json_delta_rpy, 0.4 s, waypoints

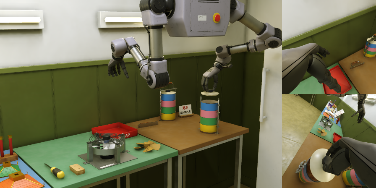R 237 -318 270, 0 0 -100, 14 99 0, 29, tips 15 25 125, 22 68 125, 5 69 126, -12 62 122, -31 63 110. L 424 195 381, 4 -34 -94, -100 -3 -3, 96, tips 15 12 123, 26 -105 124, 5 -106 125, -16 -106 122, -40 -102 103. Base. Camera -1318 1079 664, 85 -49 -20, -50 -86 -1

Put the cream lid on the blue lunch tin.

{"right": {"position": {"x": 0.6, "y": -0.7, "z": -25.1}, "rotation": {"roll": -0.5, "pitch": 0.1, "yaw": 0.0}, "grip": 0.15, "thumb": {"thumb_x": 1.4, "thumb_y": 11.6, "thumb_z": -2.3}, "index": {"index_x": -1.0, "index_y": -7.1, "index_z": -2.1}, "middle": {"middle_x": 0.0, "middle_y": -4.7, "middle_z": -1.6}, "ring": {"ring_x": 0.1, "ring_y": 0.5, "ring_z": 0.0}, "little": {"little_x": -0.4, "little_y": -0.1, "little_z": 0.0}}, "left": {"position": {"x": 0.0, "y": 0.3, "z": -0.1}}}
